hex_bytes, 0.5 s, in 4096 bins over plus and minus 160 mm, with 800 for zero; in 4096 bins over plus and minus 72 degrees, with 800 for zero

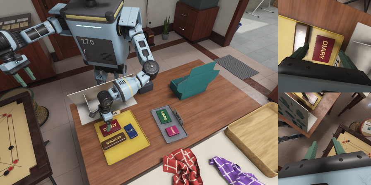R -580 531 591, 23 96 -18, -24 -13 -96, 50. L -227 828 521, -16 98 -11, -51 1 86, 99. Base. Camera 916, -1 73 69, 100 2 0

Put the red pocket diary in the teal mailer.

8008008008008008008CC7FD80F8977FE80080719A800800800
